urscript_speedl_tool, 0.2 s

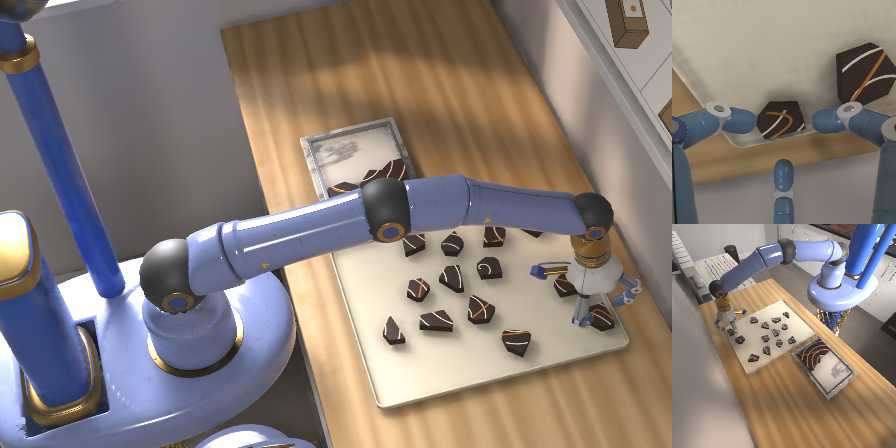R 332 1545 1067, 16 99 1, 53 -10 84, 51, tips 0 -34 135, 29 17 135, -29 17 135. Base. Camera 2428, -6 77 64, 100 8 0

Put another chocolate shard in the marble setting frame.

speedl(in_tool([-0.005, 0.000, 0.001, 0.00, 0.00, 0.00]), a=5)
rq_move(163)
set_thumb([0.000, 0.000, 0.000])
set_index([0.000, 0.000, 0.000])
set_middle([0.000, 0.000, 0.000])
set_base([0.000, 0.000, 0.00])
